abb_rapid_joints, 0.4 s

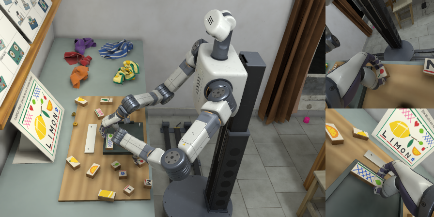R joints 31 4 -47 95 -2 -87 47, 550 18 852, 0 0 -100, 100 1 0, 31, tips 15 23 124, 23 70 125, 7 69 125, -10 43 56, -22 42 51. L joints 60 48 -83 98 105 -82 -100, 396 185 838, 1 0 -100, 81 58 1, 30, tips 15 -25 124, 24 -70 125, 6 -70 125, -10 -40 60, -21 -39 54. Torso joints 729. Base. Camera 471 1316 2029, -11 -79 -61, -99 8 7
T_ROB_R: MoveAbsJ [30.7,4.0,-47.3,94.9,-1.5,-87.5,46.8], vmax, fine, tool0;
T_ROB_R: g_MoveTo 31.2;
T_ROB_R: Set_thumb [15.1,23.4,124.5];
T_ROB_R: Set_index [23.3,69.8,125.3];
T_ROB_R: Set_middle [6.5,69.5,125.4];
T_ROB_R: Set_ring [-10.3,42.7,55.8];
T_ROB_R: Set_little [-21.8,41.6,50.7];
T_ROB_L: MoveAbsJ [60.2,48.0,-83.4,98.2,104.9,-81.7,-99.8], vmax, fine, tool0;
T_ROB_L: g_MoveTo 30.0;
T_ROB_L: Set_thumb [15.0,-25.2,124.0];
T_ROB_L: Set_index [24.0,-70.0,125.2];
T_ROB_L: Set_middle [6.1,-70.5,125.0];
T_ROB_L: Set_ring [-9.9,-39.8,59.7];
T_ROB_L: Set_little [-21.2,-39.5,54.1];
Set_torso [729.0];
Set_base [0.0,0.0,0.0];

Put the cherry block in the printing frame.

T_ROB_R: MoveAbsJ [30.8,3.9,-47.3,95.0,-1.5,-87.6,46.8], vmax, fine, tool0;
T_ROB_R: g_MoveTo 35.9;
T_ROB_R: Set_thumb [15.0,19.9,124.4];
T_ROB_R: Set_index [23.5,72.9,125.2];
T_ROB_R: Set_middle [6.5,72.6,125.4];
T_ROB_R: Set_ring [-10.5,42.3,56.0];
T_ROB_R: Set_little [-21.3,41.4,50.9];
T_ROB_L: MoveAbsJ [63.9,49.5,-82.6,101.3,108.1,-84.5,-97.0], vmax, fine, tool0;
T_ROB_L: g_MoveTo 16.4;
T_ROB_L: Set_thumb [15.9,-30.3,123.3];
T_ROB_L: Set_index [23.0,-65.9,124.2];
T_ROB_L: Set_middle [6.2,-67.4,124.0];
T_ROB_L: Set_ring [-9.9,-40.8,57.5];
T_ROB_L: Set_little [-21.4,-40.7,51.5];
Set_torso [727.5];
Set_base [0.0,0.1,0.0];
